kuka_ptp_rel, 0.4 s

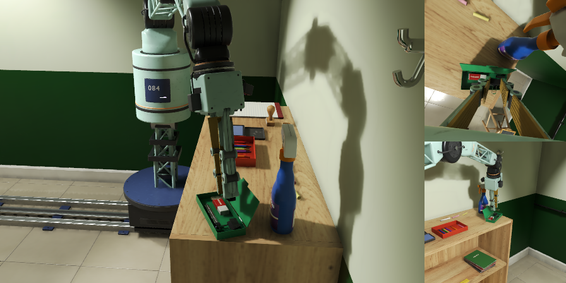R joints -17 75 32 4 57 84, 1171 366 89, 25 14 -96, 90 34 29, 31. Torso joints 165. Camera 1898 377 488, -92 -6 -38, -6 100 1

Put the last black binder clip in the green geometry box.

PTP_REL {A1 0.00, A2 1.35, A3 0.38, A4 0.08, A5 -1.72, A6 -0.15}
GRIP(0.1)
